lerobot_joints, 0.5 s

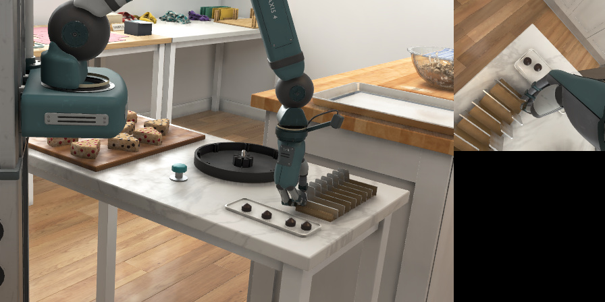R joints 8 42 116 20 129, 523 -51 34, 48 40 -78, -56 -54 -62, 0, tips 16 40 124, 23 55 125, 7 55 125. Torso joints 670. Base. Camera 56 -1306 534, 22 93 -30, 98 -21 8
{"j1.pos": 8.3, "j2.pos": 41.7, "j3.pos": 116.1, "j4.pos": 19.8, "j5.pos": 129.3, "grip.pos": 0, "thumb_x.pos": 15.6, "thumb_y.pos": 39.6, "thumb_z.pos": 123.7, "index_x.pos": 23.3, "index_y.pos": 54.9, "index_z.pos": 125.5, "middle_x.pos": 6.8, "middle_y.pos": 54.6, "middle_z.pos": 124.8, "t1.pos": 669.5, "forward.pos": 0.0, "left.pos": 0.0, "turn_left.pos": 0.0}

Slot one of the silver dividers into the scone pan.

{"j1.pos": 8.4, "j2.pos": 39.4, "j3.pos": 119.1, "j4.pos": 16.1, "j5.pos": 129.2, "grip.pos": 0, "thumb_x.pos": 15.9, "thumb_y.pos": 45.8, "thumb_z.pos": 121.7, "index_x.pos": 22.6, "index_y.pos": 51.6, "index_z.pos": 124.3, "middle_x.pos": 6.4, "middle_y.pos": 50.8, "middle_z.pos": 123.2, "t1.pos": 669.6, "forward.pos": 0.2, "left.pos": 0.0, "turn_left.pos": 0.0}
